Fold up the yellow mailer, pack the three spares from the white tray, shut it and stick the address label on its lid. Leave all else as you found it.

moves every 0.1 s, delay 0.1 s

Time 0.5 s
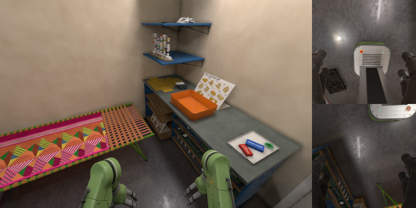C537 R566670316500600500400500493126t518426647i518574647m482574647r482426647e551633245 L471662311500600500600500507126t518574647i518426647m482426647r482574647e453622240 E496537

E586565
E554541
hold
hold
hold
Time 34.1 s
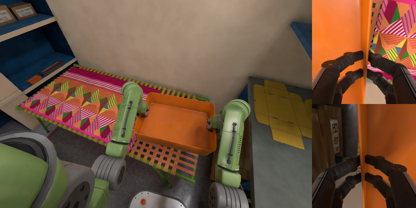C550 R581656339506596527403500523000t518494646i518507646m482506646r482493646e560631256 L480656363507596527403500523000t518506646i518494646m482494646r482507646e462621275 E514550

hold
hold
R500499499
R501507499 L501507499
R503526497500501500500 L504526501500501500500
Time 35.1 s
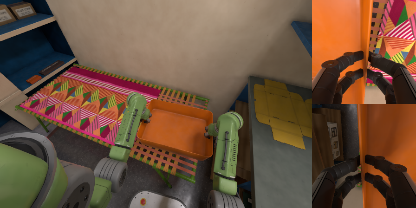C550 R583681338507596526404500527000t518494646i518507646m482506646r482493646e558639248 L484681365507596525404500527000t518506646i518494646m482494646r482507646e462630274 E514550

R505549494501502500500 L508549502501503499500
R505550495501502499500 L507550502
R504550495501502499500 L507550503501502500500
R504550495500502500500 L507549502501502500500
R503550495500502500500 L506549502501502500500
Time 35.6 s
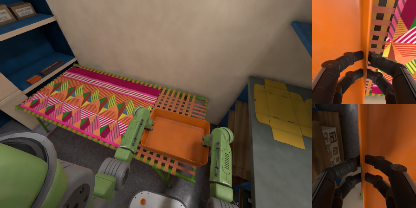C550 R586708335508596526405500531000t518494646i518507646m482506646r482493646e558643246 L488708367508596525405500531000t518506646i518494646m482494646r482507646e464635278 E514550

R502549496 L504550501
R501550497501501499500 L502550500
R500546498 L501546499
R500539498 L500538498
R500529498 L500529499
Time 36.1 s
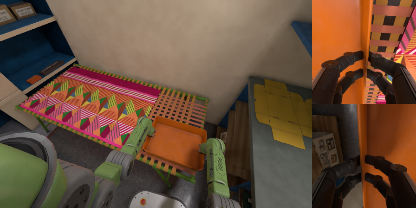C550 R587735334509596525406500533000t518494646i518507646m482506646r482493646e560644251 L489735368509596525405500532000t518506646i518494646m482494646r482507646e466637288 E514550

R499519498 L500519499
R499510499 L500510499
hold
hold
hold
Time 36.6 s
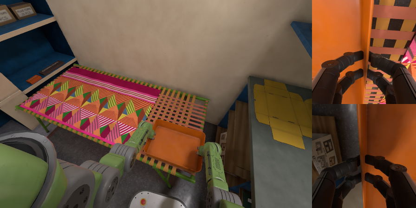C550 R587742335509596526406500533000t518494645i518507646m482506646r482493646e561644255 L490742369509596526405500532000t518506646i518494646m482494646r482507646e468636293 E514550

L499503498500500500500t500484492i500522486m500521489r500479489
Lt500503502i500505498m500502500r500496499
Lt500543505i500462506m500457506r500541506
Lt500580491i500420494m500424496r500575496
Lt500581479i500412483m500417484r500582485
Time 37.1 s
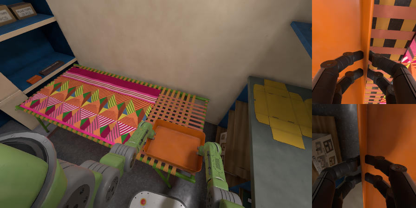C550 R587742335509596526406500533000t518494645i518507646m482506646r482493646e561644255 L489743368509596526405500532040t518532652i518476651m482474652r482526652e468636293 E514550

Lt500551477m500446481r500554481
Li500472482m500470482r500530482
Lt500510493m500486490r500514490
Lr500508494
R499503498t500519489i500472485m500475486 Lt500505495
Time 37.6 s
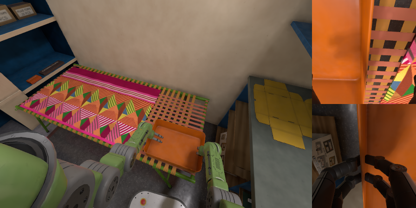C550 R587742335509596526406500533000t518494645i518507646m482506646r482493646e561644255 L489743368509596526405500532126t518600629i518399630m482399630r482601630e468636293 E514550

Rt500507497i500483492m500487494r500518491 Lt500502497i500498499
Rt500471506i500522506m500524506r500478506 Lt500500499
Rt500429498i500563501m500561503r500433500
Rt500413483i500588486m500592484r500413487
Rt500440479i500572479
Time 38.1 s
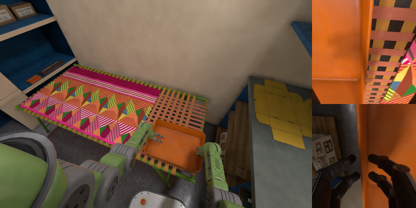C550 R587743334509596526406500533084t518445650i518545652m482544653r482454652e561644255 L489743368509596526405500532126t518601627i518397629m482398629r482603629e468636292 E514550

R500499499t500471482i500539481r500465483
Rt500490492i500517489m500515489r500483488
Rt500491492i500507494
Ri500503497
R500497499t500511509i500497502m500498501r500501500 L500497499t500498502i500503502m500502502r500497502
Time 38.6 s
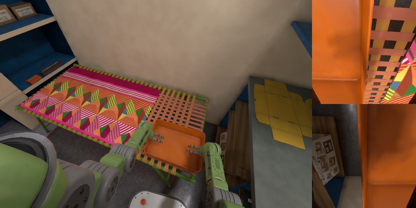C550 R587743334509596526405500533126t518400628i518602629m482601630r482399630e561644255 L489743368509596526405500532126t518601627i518397629m482398629r482603629e468636292 E514550

R499480498t500512510i500492504m500491505r500508505 L500479498t500492506i500509505m500509505r500491505
R499459498t500512509i500490505m500487508r500512508 L498458497t500498501i500502501m500502501r500498501
R498448497t500511507i500492503m500487508r500512508 L493447496500498499500t500492505i500511507m500512507r500489507
R497446498t500511508i500495502m500488508r500510507 L486447496499495499500t500495504i500503502m500502501r500497502
R496447501500499500500t500510506i500492505m500488508r500509505 L475455497498490499500t500496504i500504502m500504502r500496502
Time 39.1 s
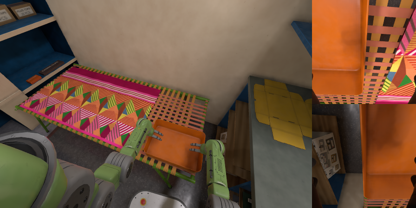C550 R586726334509596526405500533126t518417641i518589637m482588638r482411638e558644246 L487725367509596526405501530126t518594632i518406635m482407635r482594635e464637280 E514550

R495448505t500509504i500487508m500489507r500511507e498499496 L463463497497485499500t500498503i500502501m500502501r500498501
R493448507500499501500t500508502i500487508m500489505r500514506 L455470497497481498500t500501500i500500499m500501500r500500499
R493447508500498501500i500488505m500488503r500512505 L452473497497479498500t500490505i500514507m500515507r500485507
R493447507500498500500i500488502m500490501r500511502 L451475496497479499500t500499501i500501501m500501501r500499501
R493447505500498500500t500502500i500493501r500507501 L450475496496479499500
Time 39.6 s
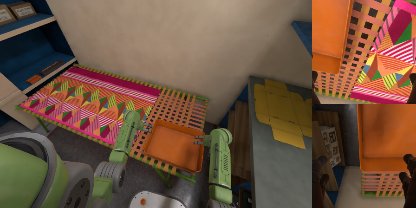C550 R583697337509596527405500530126t518430647i518573646m482570647r482428646e557642245 L466707365505597524400505500126t518587638i518414638m482415639r482585638e458634273 E514550

R495447503500498500500t500503500i500495500m500497500r500505500 L450474496496479498500m500494497
R497447501500498500500i500499500r500501500 L451474496497479498500t500501499
R498446499500498500500t500505502i500489502m500489502r500510502 L451475493497479499500
R499446496500498500500t500499500i500499500m500499500r500501500 L452474490496478499500
R501446494500498500500t500501500i500497500m500497500r500503500 L453474486496478498500
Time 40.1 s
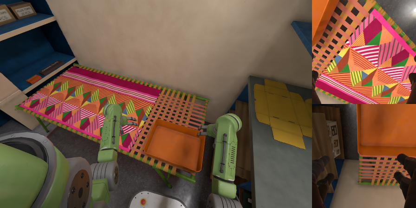C550 R581669337508595529404500527112t518434648i518562648m482561647r482438648e558636250 L440694362500598519408508462126t518590636i518410637m482410636r482590637e453630274 E514550

R502447492500498501500t500511501i500486502m500487502r500514502 L454474482496478498500
R503447490500498501500t500501500i500501500m500502500r500499500 L456474478496478499500
R504450489500498500500t500499499i500505499m500506499r500494499 L458474475497478499500
R503467492i500509498 L461474471497479499500
R502487496 L463474468496479498500
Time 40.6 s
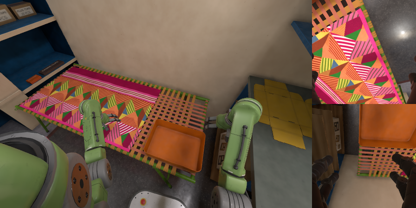C550 R582642333507595531403500524110t518436647i518562648m482562647r482438648e560626253 L417680351498599513431508428126t518590636i518410637m482410636r482590637e449625271 E514550

L464475466496479498500
L465475464496480498500
Rm500501500 L466475463496480499500
L467475462496480499500
L467476462496479498500e491489497
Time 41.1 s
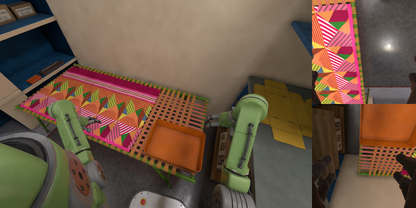C550 R583641333507595530403500524113t518436647i518564647m482564647r482436647e560625253 L399667332497600507462505408126t518590636i518410637m482410636r482590637e446618267 E514550

L466475463496479498500e488492499
L466475463496480498500e486493501
L468476465497481498500e485490501
L479485476498487499500
L492494490
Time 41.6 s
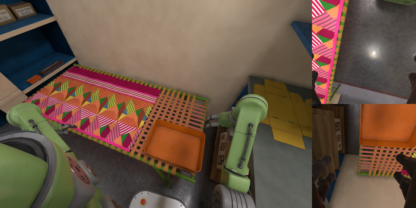C550 R583642333507595530403500524113t518436647i518564647m482565647r482436647e560626253 L382655313500600502497502400126t518590636i518410637m482410636r482590637e440614267 E514550

hold
hold
hold
B500500498
B500500493
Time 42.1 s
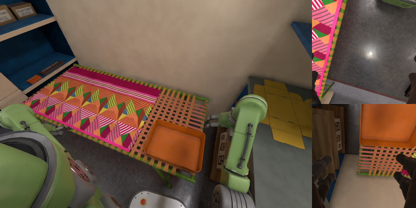C550 R583642333507595530403500524113t518436647i518564647m482565647r482436647e560626253 L381655312500600501499501400126t518590636i518410637m482410636r482590637e440614267 E514550

B500500486
B500500480
B501500474
B501500468
B501499463
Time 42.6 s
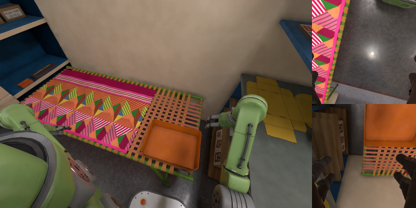C550 R583642333507595530403500524113t518436647i518564647m482565647r482436647e561626253 L381655313500600501499501400126t518590636i518410637m482410636r482590637e441614268 E514550

B501499458
B501500452
B501500447
R500499499 L500499499 B501499442
B501499438
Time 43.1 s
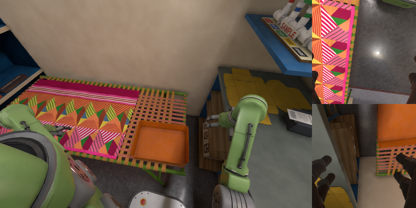C550 R583642333507595530403500524113t518436647i518564647m482565647r482436647e561626252 L381655312500600501499501400126t518590636i518410637m482410636r482590637e441614268 E514550

B501500434
B501500431
B501499427
B501499423
B502499421
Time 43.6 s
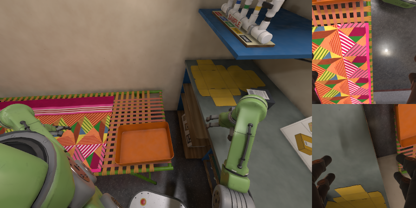C550 R583642333507595530403500524113t518436647i518564647m482565647r482436647e562626251 L381655312500600501499501400126t518590636i518410637m482410636r482590637e441614269 E514550

B502500419
B502499417
B501499414
B501499414
L501499498500500500500 B501500413
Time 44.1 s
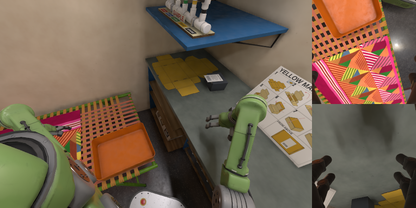C550 R583642333507595530403500524113t518436647i518564647m482565647r482436647e561626251 L381655312500600500499500400126t518590636i518410637m482410636r482590637e441614269 E514550

B502499413
B502499413
B502499414
B502500415
B501499417
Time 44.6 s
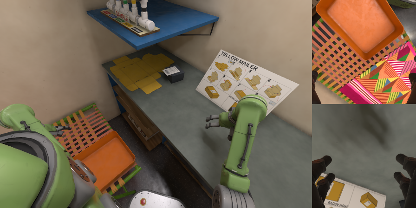C550 R583642333507595530403500524113t518436647i518564647m482565647r482436647e561626251 L381655312500600500499500400126t518590636i518410637m482410636r482590637e441614269 E514550

B501499418
B501499420
B502500423
B502500427
B501499430
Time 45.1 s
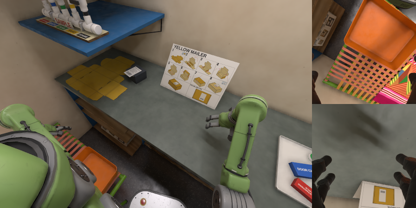C550 R583642333507595530403500524113t518436647i518564647m482565647r482435647e561626252 L381655312500600500499500400126t518590636i518410637m482410636r482590637e441614269 E514550

B501499433
B501500438
B501500442
B501499446
B501499451
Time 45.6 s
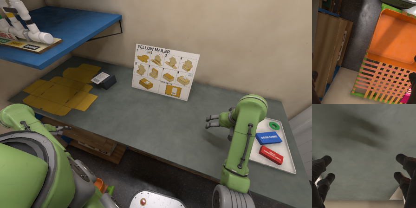C550 R583642333507595530403500524113t518436647i518564647m482565647r482435647e560626253 L381655312500600500499500400126t518590636i518410637m482410636r482590637e440614267 E514550

B501500457
B501500462
B501500468
B500500474
L500499499 B500500479
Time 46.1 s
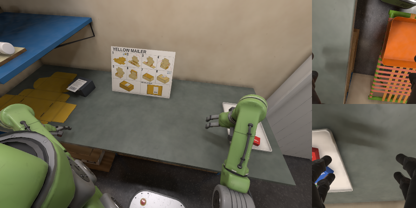C550 R583642333507595530403500524113t518436647i518564647m482565647r482435647e561626253 L381655312500600500499500400126t518590636i518410637m482410636r482590637e440614267 E514550

B500500485
B500500491
hold
hold
hold
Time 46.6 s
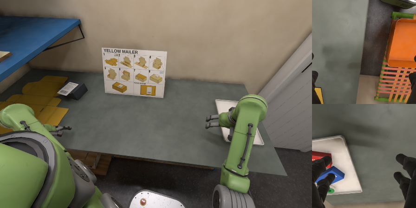C550 R583642333507595530403500524113t518436647i518564647m482565647r482435647e560626253 L381655312500600500499500400126t518590636i518410637m482410636r482590637e440614267 E514550

R521499491500503498500e503498496 L490501515500501500500
R541498483500505497500e507497492 L479502531500502500500
R549498479500506497500e510499493 L475502538500502500500
R549498479500506496500 L475502539501502501500
R550498479500506495500 L475501539501502501500
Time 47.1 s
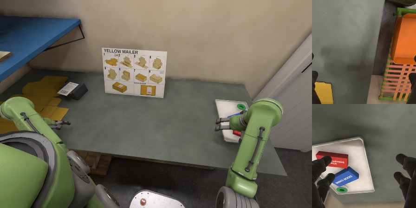C550 R602641326513595529405504531113t518436647i518564647m482565647r482435647e564624251 L371656327501600499496499400126t518590636i518410637m482410636r482590637e428611278 E514550

R550497479500506495500 L475501538501502501500
R550497479500507496500 L475502538501502501500
R550497479500507496500 L475501538501502501500
R550498479500506495500 L475501538502502502500
R546498480500506495500 L475501538502502502500
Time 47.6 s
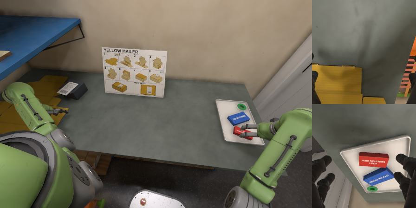C550 R626640316522594527409509541113t518436647i518564647m482565647r482435647e572625251 L359657345502600499493499400126t518590636i518410637m482410636r482590637e413603295 E514550

R529498487 L477502536502502501500
R511499495 L478501534502502501500
L484500524501502502500
hold
hold
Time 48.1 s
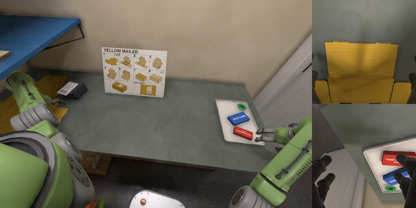C550 R636639312526593526411513545113t518436647i518564647m482565647r482435647e575625251 L349659361501600499489499401126t518590636i518410637m482410636r482590637e403590307 E514550

hold
hold
hold
hold
R501500499
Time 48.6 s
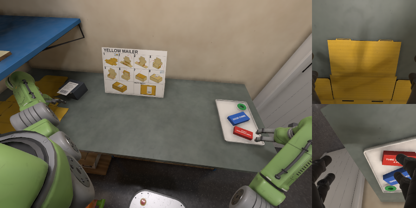C550 R636639312527593526411513545113t518436647i518564647m482565647r482435647e575625251 L348659361500600500489500401126t518590636i518410637m482410636r482590637e403591307 E514550

hold
hold
hold
L501506499t500497503i500504503m500503503r500496503
L502512499t500497502i500507504m500505503r500493504
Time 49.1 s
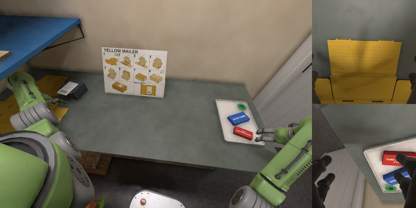C550 R636639312527593526411513545113t518436647i518564647m482565647r482435647e575625251 L348660361500600500489500401126t518589637i518411637m482410637r482589637e403592307 E514550

L502513499t500489505i500519508m500517507r500482508
L502510499t500498501i500501500m500502501r500499500
L502508499i500496498r500504498
L501507498i500491497r500508497
L501506498i500494498m500496499r500505498
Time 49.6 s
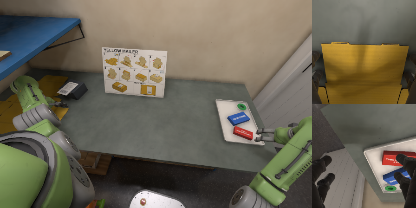C550 R636639312527593527411513545113t518436647i518564647m482565647r482435647e575625251 L348665362500600500489500401126t518585639i518415640m482415640r482585640e403593308 E514550

Lt500501500m500497499
Li500499499
hold
L501504498t500497502i500506504m500505503r500496503
L501502498t500494503i500507504m500507504r500493504
L501499498i500508505m500507505r500492505
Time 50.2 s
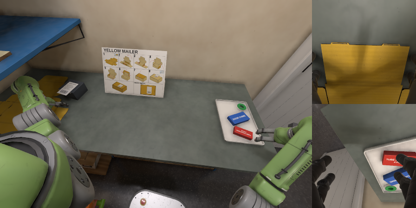C550 R636639312526593527411513545113t518436647i518564647m482565647r482435647e574625251 L348665362500600500489500401126t518586640i518413639m482413639r482587639e403593308 E514550

Lt500495503i500509505m500507504r500491505
R500500499 Li500508504m500508504
Li500508504m500508504r500493504
L501502498t500496502
hold
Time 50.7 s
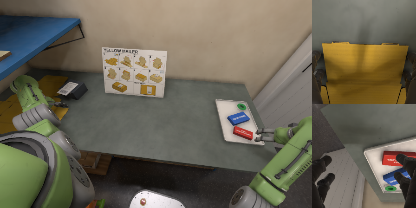C550 R636639312527593527411513545113t518436647i518564647m482565647r482435647e574625251 L348664362500600500489500401126t518582642i518419643m482419643r482582643e403593307 E514550

Lt500496502
L501503496i500504502
L500503489t500496502
L499503480t500499500i500505502m500506502r500492503
L498504471t500496501i500511504m500512504r500487504
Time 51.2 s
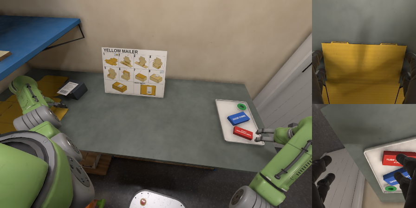C550 R636639312527593526411513545113t518436647i518564647m482565647r482435647e574625251 L348663358499600500489500401126t518577644i518421644m482421644r482577645e404596304 E514550

L498504466t500497501m500512505r500488504
L498505464m500512505
L497506462i500510504
L497507461501499498500t500497502i500511505m500513505r500490504
Re500499501 L498511460502499498500t500502500i500498500m500497499r500510497e506523474
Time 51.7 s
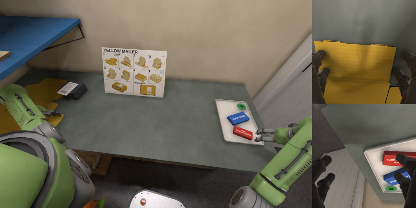C550 R636640312526593527411512545113t518436647i518564647m482565647r482435647e574625251 L346662342498600501489501401126t518574646i518430648m482431648r482560650e406604293 E514550

Re502503502 L499514459502500497500i500494498r500519494e504517483
Re502503502 L499516458503500497500r500528491e508520473
L502515459r500528490e510520473
L504507461m500503501r500509496e511515477
L511504465i500509503m500507503r500497501e513512481
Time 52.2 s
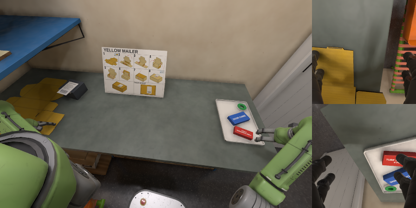C550 R636640312527593526411513545113t518436647i518564647m482565647r482435647e575626251 L347665321499600506489506401126t518576645i518417642m482418643r482583642e413614280 E514550

L518503470i500510504m500509503r500493503
L522503473i500511505m500509504
L521503477i500507503m500510504
L514503485i500503502m500510505r500499501
Lm500510504
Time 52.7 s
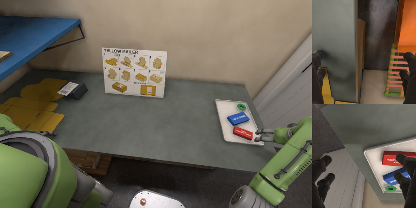C550 R636640312526593527411513545113t518436647i518564647m482565647r482435647e574626252 L355665312499600507490506401126t518576645i518424646m482421644r482577645e422619272 E514550

L502504497i500503501m500510504
Lm500511504
L501502497t500497501i500506501m500508504r500496501
L502491495t500492501i500510501m500510503r500491501
L502480495499499499500t500488501i500512501m500513502r500488501
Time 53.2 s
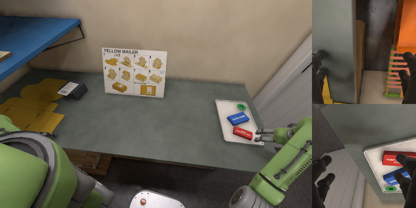C550 R636640312527593526411513545113t518436647i518564647m482565647r482435647e575626251 L356662310500600506490506401122t518570646i518432647m482428647r482570647e422618272 E514550

L498475507509495501500t500490500i500512500m500512500r500488500
L493478521518491504500t500491500i500511500m500511500r500489500
L491483529523489505500t500494500i500511500m500512500r500489500
L490488533526488506500t500494500i500512500m500512500r500489500
L489490534528487506500t500495500i500511500m500512500r500489500
